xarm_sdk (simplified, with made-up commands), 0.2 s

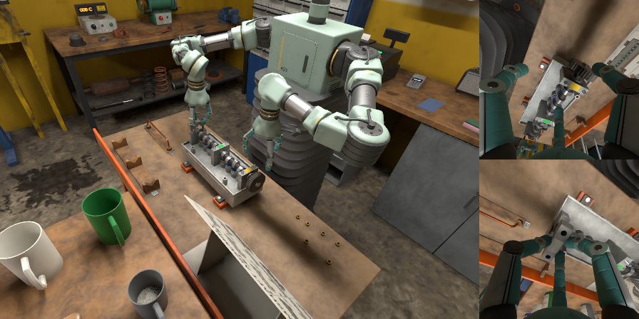R 417 -190 192, 1 -2 -100, 0 100 -2, 22, tips 0 -22 146, 14 9 145, -15 10 146. L 366 146 220, 0 0 -100, 50 86 0, 108, tips 0 64 147, 53 -31 147, -52 -30 147. Base. Camera 885 609 780, -50 -57 -65, -77 63 5
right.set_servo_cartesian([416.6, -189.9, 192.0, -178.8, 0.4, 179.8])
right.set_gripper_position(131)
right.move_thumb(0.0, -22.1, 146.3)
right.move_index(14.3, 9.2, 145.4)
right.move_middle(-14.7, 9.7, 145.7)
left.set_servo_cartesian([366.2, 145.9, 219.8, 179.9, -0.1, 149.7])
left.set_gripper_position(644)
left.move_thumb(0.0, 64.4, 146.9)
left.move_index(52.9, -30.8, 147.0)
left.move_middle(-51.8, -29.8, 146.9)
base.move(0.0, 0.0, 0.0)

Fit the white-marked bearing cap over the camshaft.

right.set_servo_cartesian([416.6, -189.3, 175.6, -178.8, 0.3, 179.8])
right.set_gripper_position(40)
right.move_thumb(0.0, -13.3, 142.6)
right.move_index(13.1, 2.7, 143.5)
right.move_middle(-15.1, 5.5, 144.9)
left.set_servo_cartesian([346.3, 211.8, 208.4, 179.9, -0.2, 138.2])
left.set_gripper_position(542)
left.move_thumb(0.0, 57.3, 146.9)
left.move_index(43.9, -25.3, 147.0)
left.move_middle(-41.9, -23.9, 146.9)
base.move(0.1, 0.0, 0.0)
